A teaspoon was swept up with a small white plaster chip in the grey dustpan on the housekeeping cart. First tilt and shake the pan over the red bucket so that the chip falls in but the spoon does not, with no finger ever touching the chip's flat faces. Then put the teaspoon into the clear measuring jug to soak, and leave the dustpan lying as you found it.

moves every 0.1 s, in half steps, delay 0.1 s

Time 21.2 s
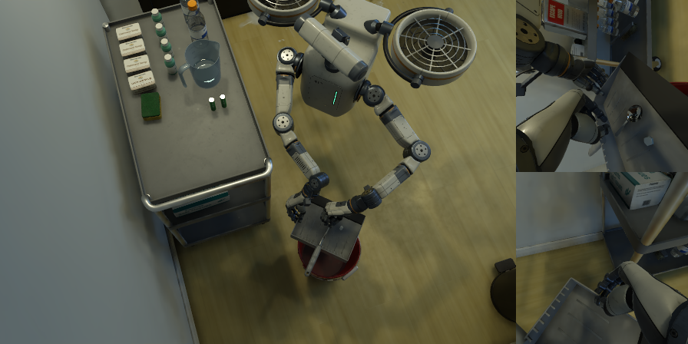C570 R535952368514580442408532522000t515538624i522552625m504552625r487550620l472551609e521902450 L566944362476580445591500459000t515463624i516444625m506456574r490460566l479461560e647904420

R500532500e498534500 L500534500e502536498
R500532502e498534500 L500534500e502536498
R500532500e498532500 L500532500e502532498
R500534500e500534500 L500534500e502534498
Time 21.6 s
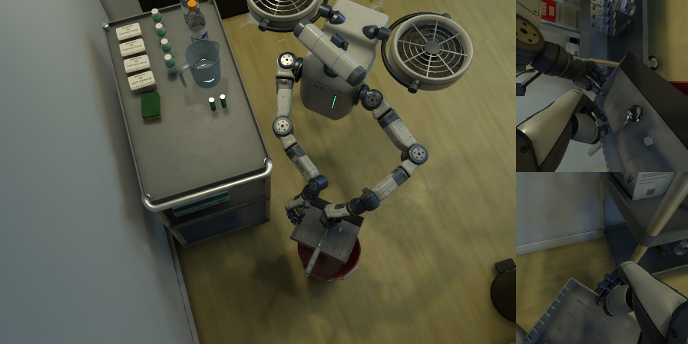C570 R535960368514580442408532522000t515538624i522552625m504552625r487550620l472551609e521909450 L566951362476580445591500459000t515463624i516444625m506456574r490460566l479461560e647911420

R500530500e500532500 L500532500e502534498
R500528500e498530500 L500532500e502532498
R500528500e498530498 L500530500e502530500
R500526500e498528498 L500528500e502530498
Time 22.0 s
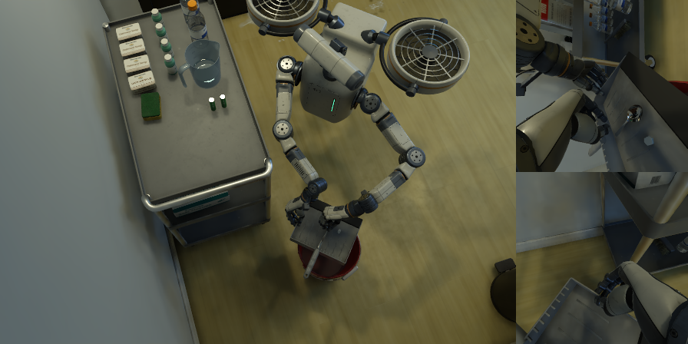C570 R535967368514580442408532522000t515538624i522552625m504552625r487550620l472551609e521916450 L566959362476580445591500459000t515463624i516444625m506456574r490460566l479461560e647918420

R500530500e498532500 L500532500e502532498
R500530500e498532500 L500530500e502532498
R500532500e498532500 L500530500e502532498
R500528500e498530498 L500528500e502532500
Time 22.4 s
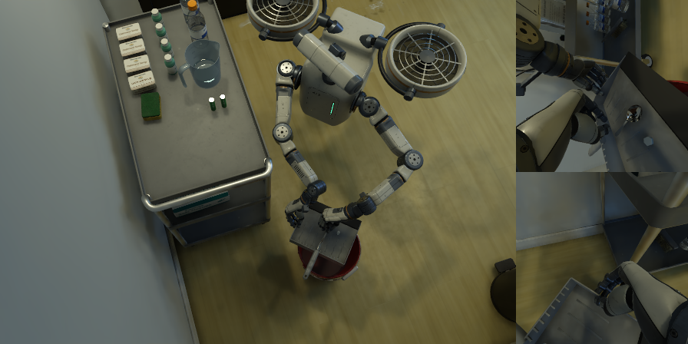C570 R536973368514580442408532522000t515538624i522552625m504552625r487550620l472551609e521923450 L566965362476580445591500459000t515463624i516444625m506456574r490460566l479461560e647925420

R500522500t502532484m501490495r502494497e496526498 L500524500e502528500
R500512500e496520498 L500516500e502522498
Re496512496
L500500500
